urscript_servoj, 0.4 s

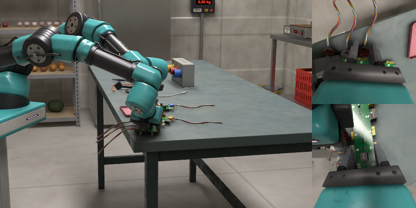R joints 0 68 45 32 78 80, 788 -116 28, -13 78 -61, 99 8 -10, 51. L joints -24 72 51 -8 81 35, 716 -61 24, -31 -4 -95, -9 100 -1, 29. Camera 1399 -1726 487, -34 92 -22, 94 35 1
servoj([-0.0063, 1.1789, 0.7798, 0.5629, 1.3658, 1.3999]) # right
rq_move(117) # right
servoj([-0.4227, 1.2491, 0.8939, -0.1423, 1.4157, 0.6141]) # left
rq_move(175) # left

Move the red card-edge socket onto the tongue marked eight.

servoj([-0.0060, 1.1844, 0.7815, 0.5606, 1.3619, 1.3970]) # right
rq_move(151) # right
servoj([-0.4175, 1.2677, 0.8586, -0.1450, 1.4299, 0.6058]) # left
rq_move(207) # left
